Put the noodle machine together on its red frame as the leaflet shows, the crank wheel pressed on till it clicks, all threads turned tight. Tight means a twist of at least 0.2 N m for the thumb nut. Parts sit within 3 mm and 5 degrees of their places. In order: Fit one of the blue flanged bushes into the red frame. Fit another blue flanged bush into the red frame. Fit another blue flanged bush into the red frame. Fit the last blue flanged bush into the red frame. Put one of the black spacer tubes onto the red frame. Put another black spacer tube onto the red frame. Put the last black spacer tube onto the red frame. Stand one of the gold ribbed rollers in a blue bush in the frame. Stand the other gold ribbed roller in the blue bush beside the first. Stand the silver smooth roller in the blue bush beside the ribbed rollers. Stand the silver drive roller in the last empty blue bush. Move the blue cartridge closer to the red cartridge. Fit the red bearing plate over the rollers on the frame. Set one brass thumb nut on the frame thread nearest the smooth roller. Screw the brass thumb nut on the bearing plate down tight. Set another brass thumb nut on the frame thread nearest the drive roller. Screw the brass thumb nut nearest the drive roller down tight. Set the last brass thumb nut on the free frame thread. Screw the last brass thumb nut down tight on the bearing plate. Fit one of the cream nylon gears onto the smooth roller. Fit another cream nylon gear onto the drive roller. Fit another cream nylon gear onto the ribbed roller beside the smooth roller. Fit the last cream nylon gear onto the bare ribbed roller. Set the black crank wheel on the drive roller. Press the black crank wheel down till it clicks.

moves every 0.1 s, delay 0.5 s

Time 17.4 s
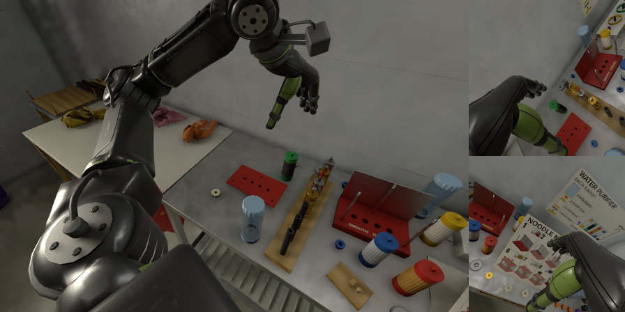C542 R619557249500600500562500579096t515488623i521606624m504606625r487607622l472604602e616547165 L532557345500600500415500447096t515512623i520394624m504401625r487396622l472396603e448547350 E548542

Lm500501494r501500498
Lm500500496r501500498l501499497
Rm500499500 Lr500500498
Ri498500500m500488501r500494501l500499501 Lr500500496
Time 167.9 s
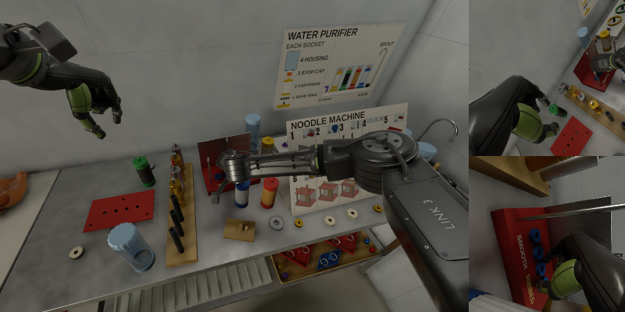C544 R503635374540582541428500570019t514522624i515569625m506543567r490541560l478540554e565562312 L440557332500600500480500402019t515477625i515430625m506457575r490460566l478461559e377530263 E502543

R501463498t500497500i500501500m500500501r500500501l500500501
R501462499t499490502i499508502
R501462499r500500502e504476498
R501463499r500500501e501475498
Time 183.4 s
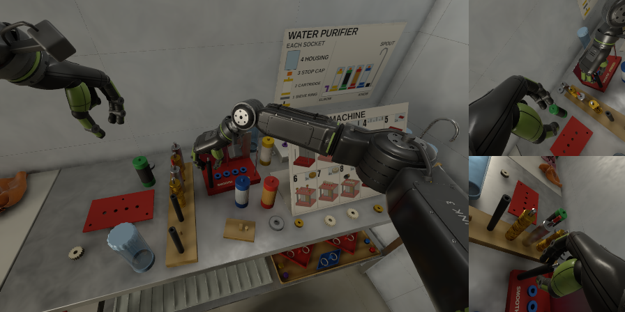C544 R483612358498600509401497511023t515528624i524565625m506566625r490541565l478540558e569562311 L440557332500600500479500402028t515475624i524432626m506432625r490460566l478461559e377530263 E502543

R507456497499508501500 L518538497502519502500e501508507
R513452495499514501500 L519538497502519502500e502510510
R523454492499517500500 L519538497502519502500e503511512
R532460488499518500500 L517538497502519502500e504509512
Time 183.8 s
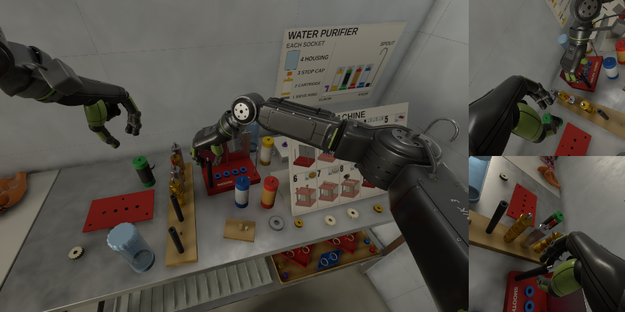C544 R483607358498600509401497511023t515528624i524565625m506566625r490540566l479539560e570559311 L446565331497600502457501410029t515475625i524431626m506431625r490460566l479461559e376533264 E502543

R541469485499518500500e538474483 L513537497502518502500
R546477483498518501500e541479479 L509533498502516502500
R548481483498518501500 L504519498501509501500
R548482482498518500500 L501506499
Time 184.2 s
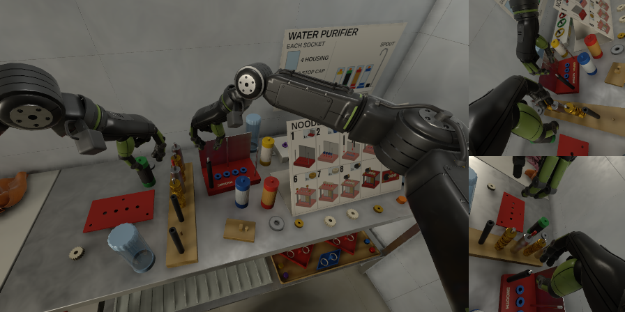C544 R485588357498600508403496523023t515528624i524565625m506566625r490540566l479539560e574548310 L454583330495600506433501426029t515475625i524431626m506431625r490460566l479461559e377538268 E502543

R548482482498518500500
R549482482498517500500 L501499499500500500500
R549482483499517500500e532491469 L501499499
R549482483499518500500e530493468
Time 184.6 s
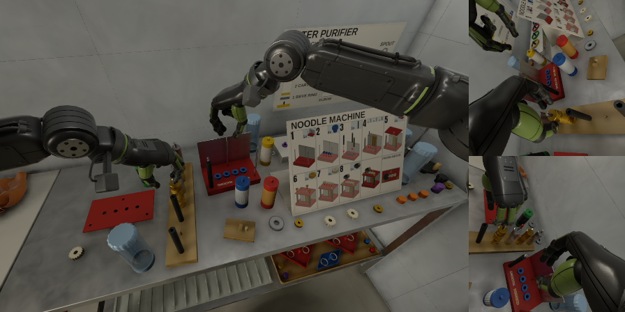C544 R501575352499600507413496548023t515528624i524565625m506566625r490540566l479539560e590537303 L459599330494599510416500446029t515475625i524431626m506431625r490460566l479461559e378541273 E502543

R548483483498518500500e527495468
R548483483498518500500
R548482483498517500500
R548482483498517500500
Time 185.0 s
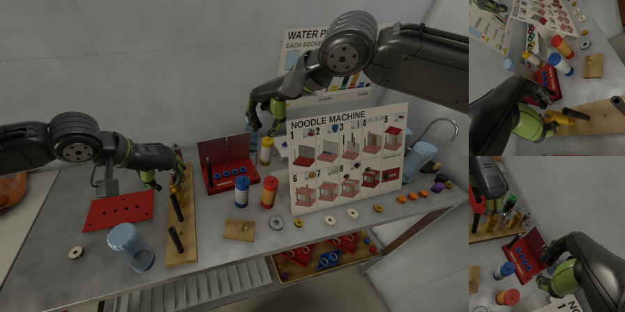C544 R521567345500600505428496570023t515528624i524565625m506566625r490540566l479539560e606533291 L459601330494599510414500449029t515475625i524431626m506431625r490460566l479461559e378542273 E502543

R549482482499518500500
R546486483499517500500
R536498487498515500500
R524510491498512499500
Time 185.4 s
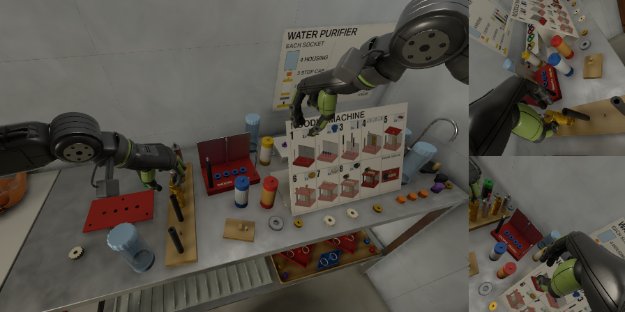C544 R542560338500600503450497586023t515528624i524565625m506566625r490540566l479539560e618531277 L459601330494599510414500449029t515475625i524431626m506431625r490460566l479461559e378542273 E502543

R512511495499507499500
hold
hold
hold
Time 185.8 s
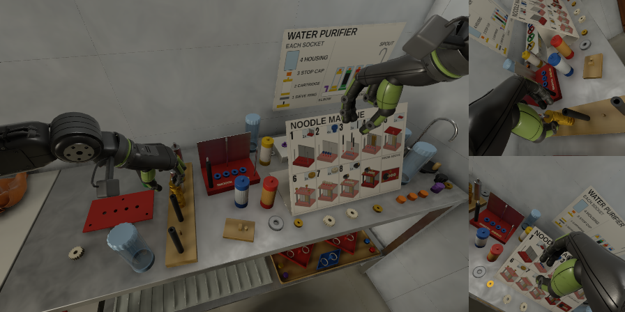C544 R563554330499600502474498596023t515528624i524565625m506566625r490540566l479539560e627533264 L459601330494599510414500449029t515475625i524431626m506431625r490460566l479461559e378542273 E502543

hold
R500499499
hold
R499499500
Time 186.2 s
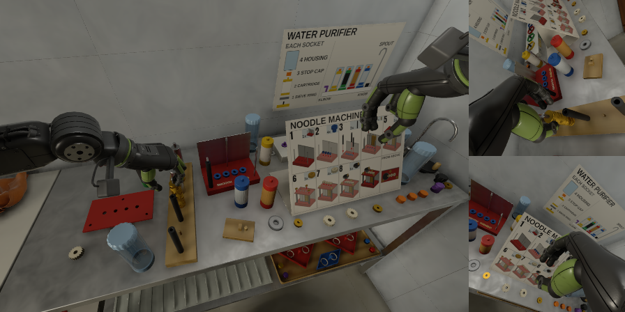C544 R569557328500600500485500599023t515528624i524565625m506566625r490540566l479539560e629536259 L459601330494599510414500449029t515475625i524431626m506431625r490460566l479461559e378542273 E502543

hold
hold
hold
L502508494
L504517489
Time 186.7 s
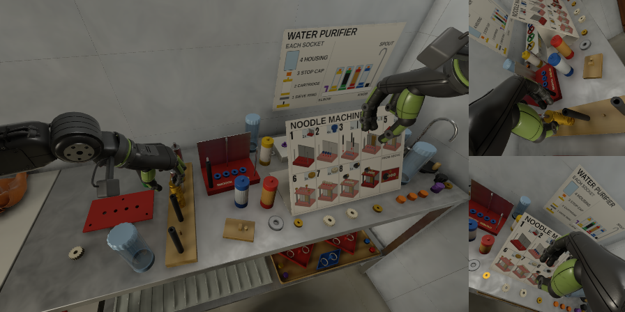C544 R569557328500600500485500599023t515528624i524565625m506566625r490540566l479539560e629536260 L459601330494599510414500449029t515475625i524431626m506431625r490460566l479461559e378542273 E502543

L504521490
L502520493
L501519497
L500517499
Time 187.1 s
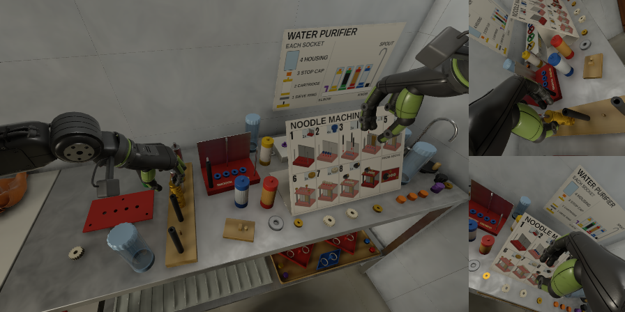C544 R569557328500600500485500599023t515528624i524565625m506566625r490540566l479539560e629536260 L459601330494599510414500449029t515475625i524431626m506431625r490460566l479461559e378542273 E502543

L500510499
hold
hold
hold
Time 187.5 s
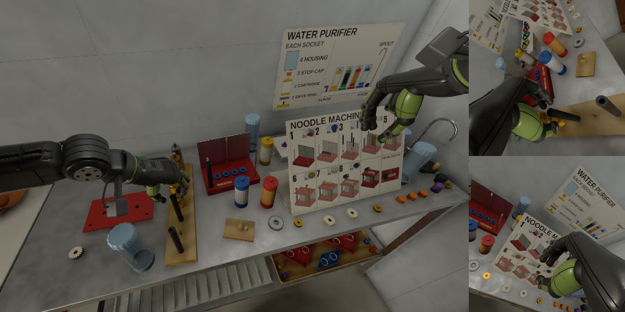C544 R569557328500600500485500599023t515528624i524565625m506566625r490540566l479539560e629536260 L461610326494599510414500449029t515475625i524431626m506431625r490460566l479461559e378545274 E502543

L499499500t500494500i500506500m500505500
hold
L499500500t500494500i500506500m500505500
Lt500495500i500506500m500505500
Lt500495500i500506500m500505500
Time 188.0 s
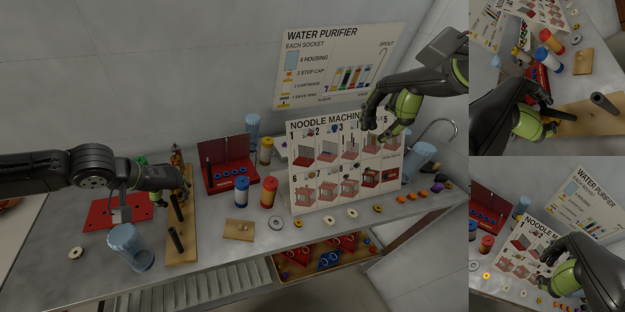C544 R569557328500600500485500599023t515528624i524565625m506566625r490540566l479539560e629536260 L461614326494599510414500449029t515475625i524431626m506431625r490460566l479461559e378547275 E502543

Lt500495500i500505500m500505500
Lt500498499i500502499m500501499
Lt501494497i499504498m500501498r500500498l500500499
Lt501493497m500501498r500500497l500500497
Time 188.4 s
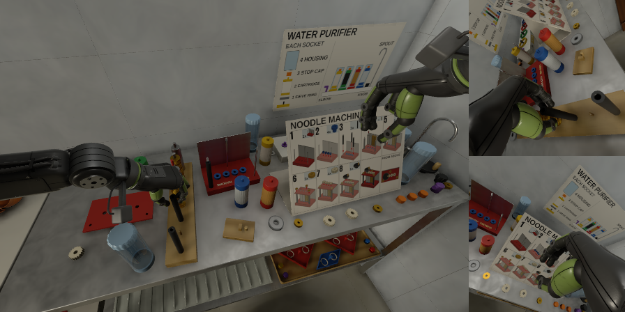C544 R569557328500600500485500599023t515528624i524565625m506566625r490540566l479539560e629536260 L460614327494599510414500449017t515469625i524437626m506437625r490460566l479461559e378547275 E502543

Lt501492498i499505499m500502500r500500497
Li499506498m500503499r500500497l501500497
Lt501491498i499507498m500504499r500500497
L500496499t502490497r500500497l501499498
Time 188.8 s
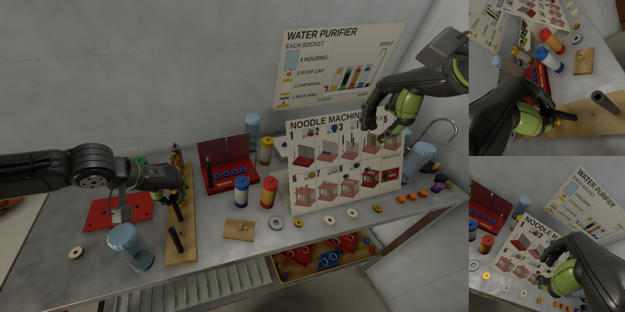C544 R569557328500600500485500599023t515528624i524565625m506566625r490540566l479539560e629536260 L460614327494599510414500449010t515466625i524441626m506441625r490460566l479461559e378547275 E502543

L500483499t502489497i499507498r500500497l500500498
L500469499m500504499l500500498
L500461498r500499497l500500498e500485495
L501457499500502500500e501482496
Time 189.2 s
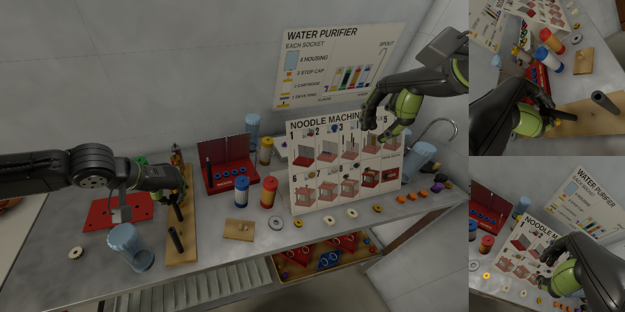C544 R569557328500600500485500599023t515528624i524565625m506566625r490540566l479539560e629536260 L460614327494599510414500449008t515465624i524442625m506442624r490460562l479461556e378547275 E502543

L504452504500504500500
L508449511500506500500m499504498r499499499l500499499
L514452521500507500500
L520458529500507500500
